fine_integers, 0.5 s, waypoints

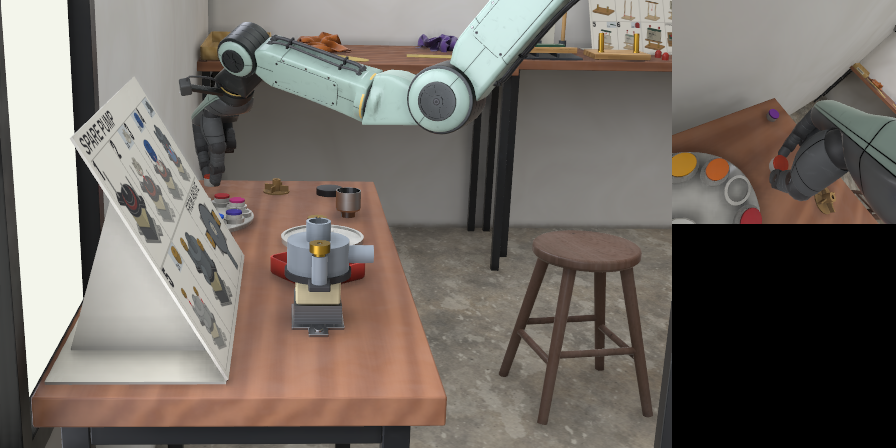R 709 -271 49, 0 0 -100, 50 -87 0, 9, tips 20 35 148, 21 75 150, 9 52 77, -13 50 69. Base. Camera 332 1424 466, 9 -96 -28, -100 -10 2
70892,-27109,4868,30333,8127,64,921,1959,3547,14799,2124,7529,14985,853,5227,7731,-1338,4981,6926,0,0,0

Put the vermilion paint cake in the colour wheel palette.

71370,-21201,4543,30990,4946,5,0,2050,4668,14516,2257,6482,14611,851,5310,7642,-1340,5231,6734,22,-1,-2
